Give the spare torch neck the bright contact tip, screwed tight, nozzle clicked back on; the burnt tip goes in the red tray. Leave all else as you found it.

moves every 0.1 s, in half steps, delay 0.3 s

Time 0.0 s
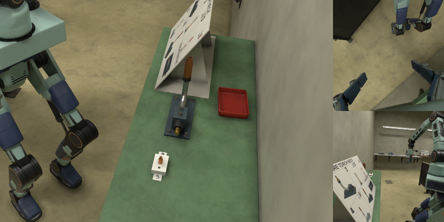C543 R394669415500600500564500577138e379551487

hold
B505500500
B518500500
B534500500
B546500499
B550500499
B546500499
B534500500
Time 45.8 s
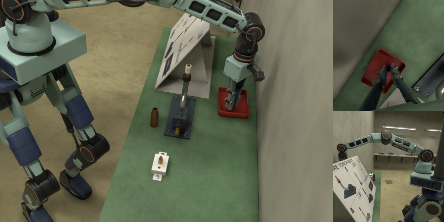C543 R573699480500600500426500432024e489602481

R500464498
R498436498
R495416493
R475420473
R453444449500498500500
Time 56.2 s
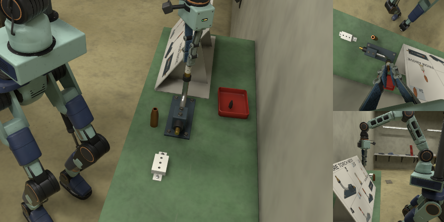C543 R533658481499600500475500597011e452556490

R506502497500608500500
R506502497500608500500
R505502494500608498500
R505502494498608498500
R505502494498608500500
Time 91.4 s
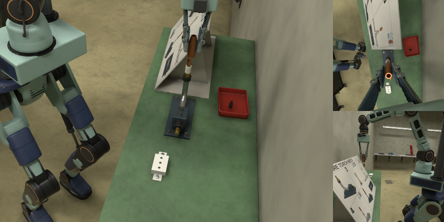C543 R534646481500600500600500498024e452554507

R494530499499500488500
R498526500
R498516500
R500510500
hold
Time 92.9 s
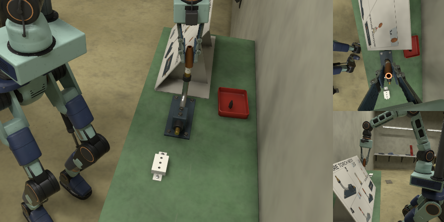C543 R532655481508600500600492498024e450553507

hold
hold
R504500500500500500500
R504490500500500504500
R504478500499500506500
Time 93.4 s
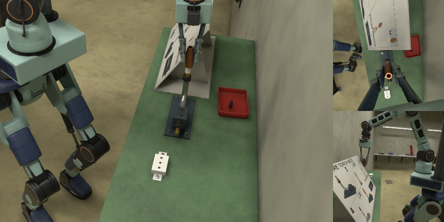C543 R533655481506600500600494498024e451554507

R500470500499500508500
R502462498499500506500
R504460498
R502474500
hold
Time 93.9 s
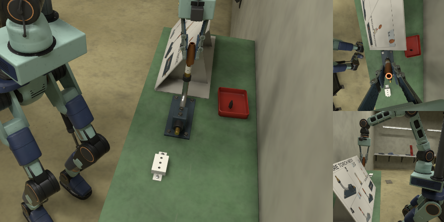C543 R533650481501600500600499498024e452554507

R500500500
hold
hold
hold
hold
R496514500500500496500
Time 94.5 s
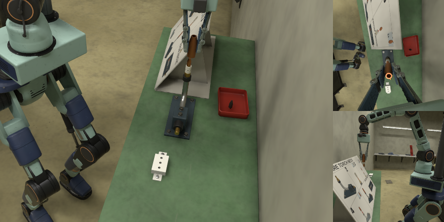C543 R534646481500600500600500498024e452554507

R492530499501500490500
R492534499499500488500
R494530501499500488500
R498524502
R498516500
R500510500
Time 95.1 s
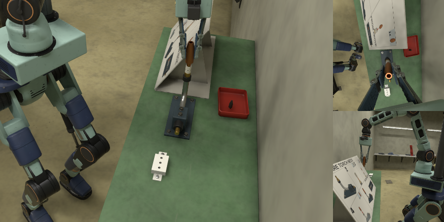C543 R532653481508600500600492499024e448552507

R502506500
R502502500
R502502500
R504504500
hold
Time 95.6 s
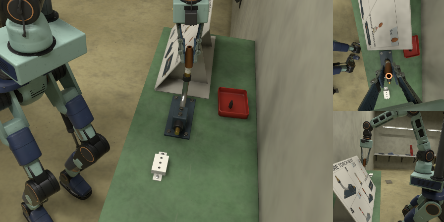C543 R532655481509600500600491499024e448552507

R506504501
R506506499
R506506499500500502500
R508508499500500502500
R506508501500500502500
R506508501
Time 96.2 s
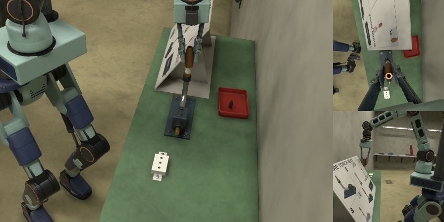C543 R532655481508600500600492499024e450553507

hold
hold
R504500500500500500500
R504490500500500504500
R504478500499500506500
R502468500499500508500e511504509
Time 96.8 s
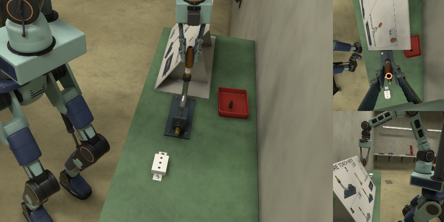C543 R533655481505600500600495499024e451554507

R502462500
R502462500
R500474498
hold
R502500500
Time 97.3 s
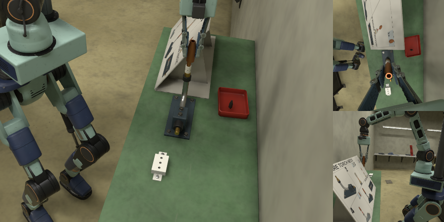C543 R534648481500600500600500499024e452554508

hold
hold
hold
hold
R496514502500500496500
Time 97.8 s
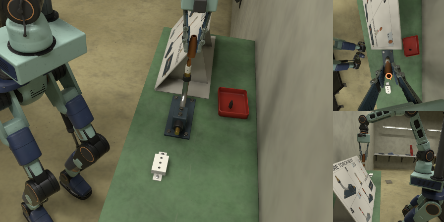C543 R534646481500600500600500499024e452554508

R492530501499500490500
R492534501499500488500
R492532501499500488500
R496524500
R500516500
R502510500
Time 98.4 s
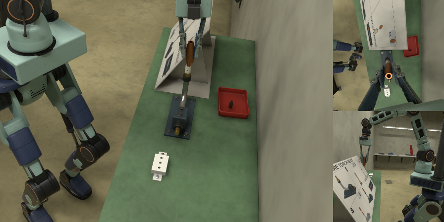C543 R532653481508600500600492499024e448552508

R500506500
R500502500
R502504500
R504504500
R504504500
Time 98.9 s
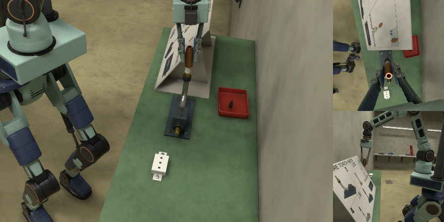C543 R532655481509600499600491499024e448552508

R504504500
R506506501
R506506501500500502500
R506508501502500504500
hold
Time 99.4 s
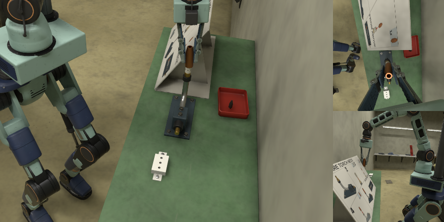C543 R532655481508600499600492499024e449552508

R504508500
hold
hold
R504500500500500502500
R502490500500500504500
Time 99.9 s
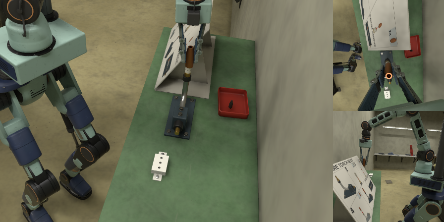C543 R533655481506600500600494498024e451553507

R502478500499500508500
R500468500499500508500
R502464500499500506500
R502462498
R502472498
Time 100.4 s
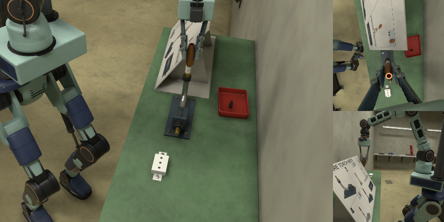C543 R533651481501600500600499498024e452554508

hold
hold
hold
hold
hold
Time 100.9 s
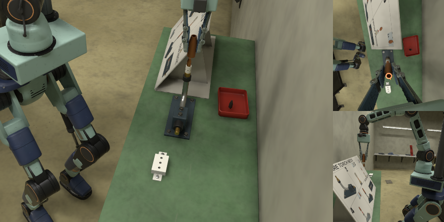C543 R534646481500600500600500498024e452554508

hold
R496514502500500496500
R492530503501500490500
R490534503499500488500
R492530501499500488500
R496522502
R500514500
hold
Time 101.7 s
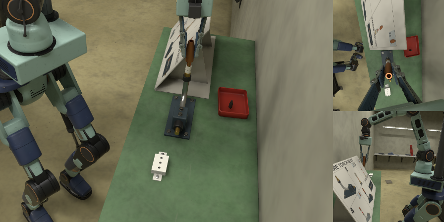C543 R532652481507600500600493498024e448552507

R500502500
hold
R500500500
hold
hold
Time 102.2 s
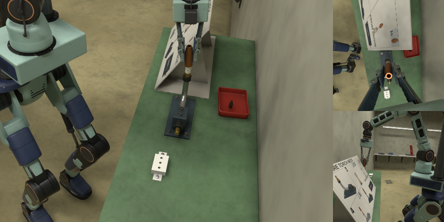C543 R532655481509600500600491498024e448552507

hold
R500500500
R500502502
R502504502
R502504500
hold
R502502500
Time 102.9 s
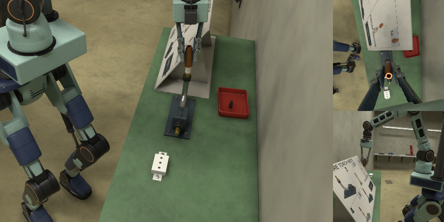C543 R532655482509600500600491498024e448552507

hold
R504500500
hold
R504500498
R504502498500500500500
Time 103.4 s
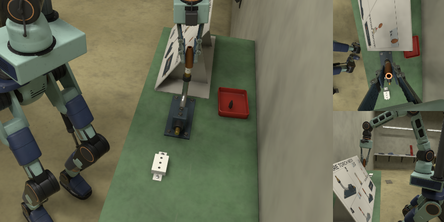C543 R532656482508600500600492499024e449552507

R504504498500500502500
R504504500500500502500
hold
hold
hold
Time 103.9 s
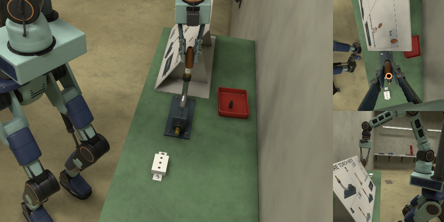C543 R533656482506600500600494498024e451553507

R504506500500500504500
R502514500501500508500
R502524500501500508500
R500526498499500506500
R500526498
R500524500
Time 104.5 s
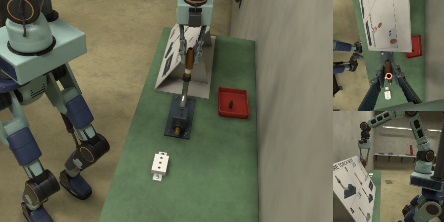C543 R533658482502600500600498498024e455556508

R500522500
R502522500
R502522500
R502526500
hold
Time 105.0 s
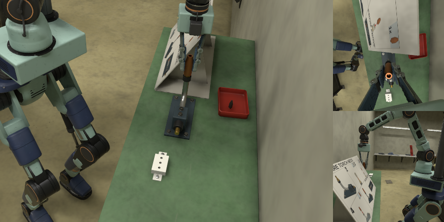C543 R533664482500600500600500498024e457557508

R502516500
R502508500
R502500500
R502496500
R502492500
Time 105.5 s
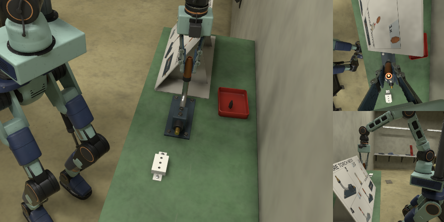C543 R533665482500600500600500499024e458557508

hold
hold
R502492500500500500526
hold
R502492500500500498500
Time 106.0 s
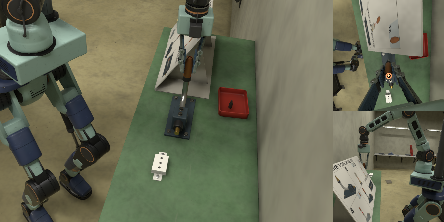C543 R533665482500600500600500499024e457557508

R498500500
hold
hold
R500494500
R500480500
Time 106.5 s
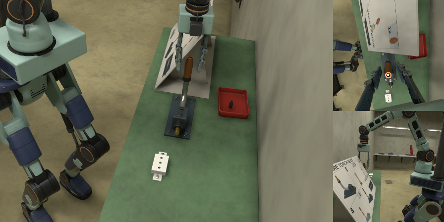C543 R533664482500600500600500499050e457557508

R498458500
R498432500
R482424498
R450440495
R426462492
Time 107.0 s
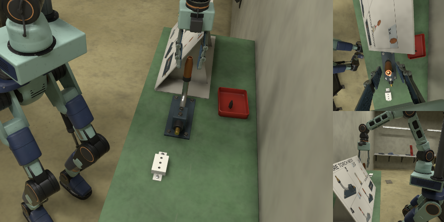C543 R533657482500600500600500499050e454555507

R420480494
R428492495
R440496494
R456496493
R474498497
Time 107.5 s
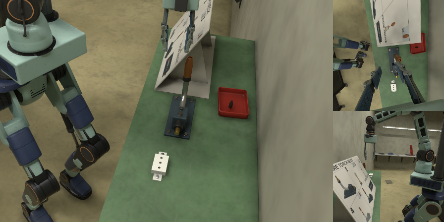C543 R518645480501600500600499499050e436547506

R486498499
hold
R498500500
hold
hold
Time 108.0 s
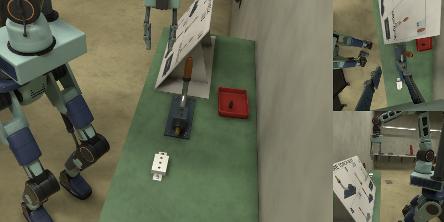C543 R509644479501600500600499499050e429545505

hold
hold
hold
hold
hold
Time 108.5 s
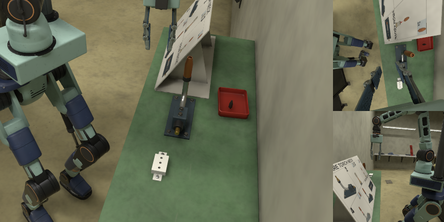C543 R509644479500600500600500499050e430545505

hold
hold
hold
hold
hold
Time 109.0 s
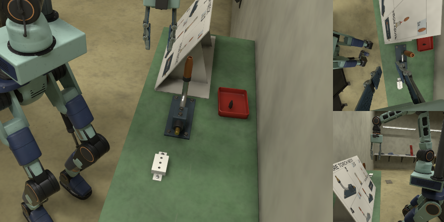C543 R509644479500600500600500499050e430545505

done
